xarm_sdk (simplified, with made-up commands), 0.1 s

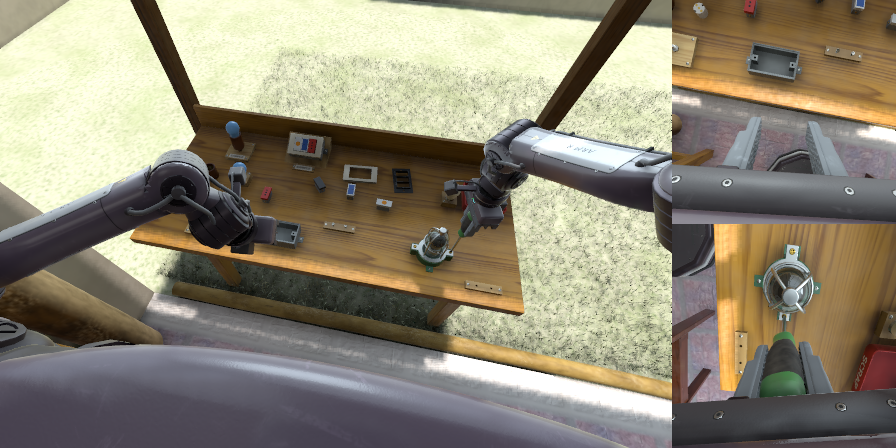R 599 -228 177, 0 0 -100, 98 21 0, 29. L 421 239 274, 42 4 -91, 10 -99 0, 44. Base. Head 11 57. Camera 124 15 843, 53 11 -84, 20 -98 0
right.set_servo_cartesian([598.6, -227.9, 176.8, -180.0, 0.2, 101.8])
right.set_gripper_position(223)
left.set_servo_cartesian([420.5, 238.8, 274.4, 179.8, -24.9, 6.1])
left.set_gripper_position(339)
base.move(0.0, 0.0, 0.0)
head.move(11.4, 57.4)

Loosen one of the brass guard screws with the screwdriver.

right.set_servo_cartesian([598.2, -227.4, 174.9, -180.0, 0.2, 107.4])
right.set_gripper_position(2)
left.set_servo_cartesian([420.9, 238.7, 274.3, 179.9, -24.9, 6.1])
